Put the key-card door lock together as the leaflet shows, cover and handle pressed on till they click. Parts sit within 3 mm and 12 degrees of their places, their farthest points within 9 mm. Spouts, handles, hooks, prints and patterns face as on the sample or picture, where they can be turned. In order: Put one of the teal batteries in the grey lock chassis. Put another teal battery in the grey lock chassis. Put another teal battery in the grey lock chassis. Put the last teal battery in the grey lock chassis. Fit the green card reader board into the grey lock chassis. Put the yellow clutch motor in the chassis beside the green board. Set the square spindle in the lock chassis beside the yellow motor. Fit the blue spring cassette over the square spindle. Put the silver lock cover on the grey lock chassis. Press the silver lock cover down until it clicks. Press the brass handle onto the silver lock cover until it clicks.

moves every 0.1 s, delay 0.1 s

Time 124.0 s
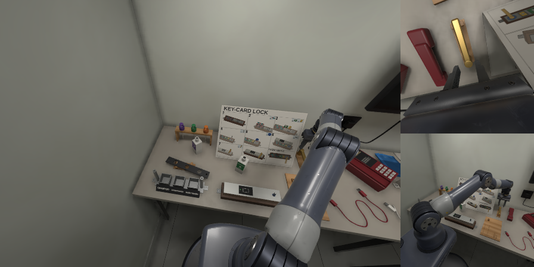C548 R648673382500600500401500515037e597590320

hold
hold
hold
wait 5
R498503499
R497508498499500500500
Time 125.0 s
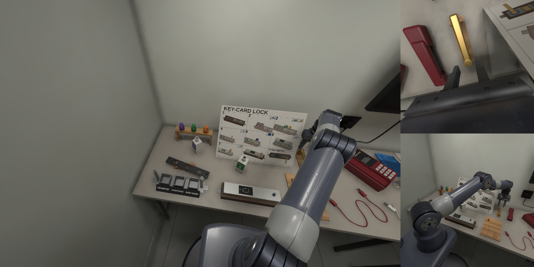C547 R648673383500600500401500514037e597590320

R497516498
R499522499
R499520499
R499515499500500500463
R499508500
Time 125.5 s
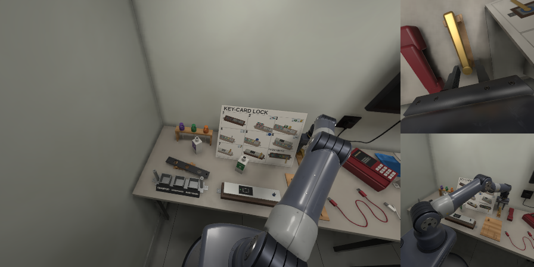C547 R647683382500600499401500514037e598596321

R500504500
hold
hold
hold
hold
R499493499
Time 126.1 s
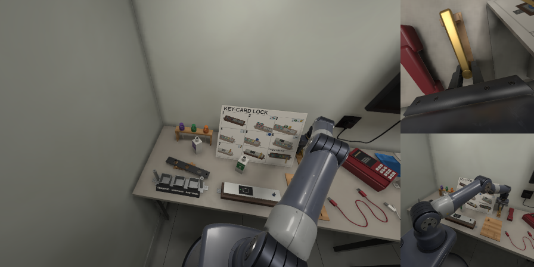C547 R647684382500600499401500514022e598597321

R499485499
R500475500
R499470497
R497462487
R494460474
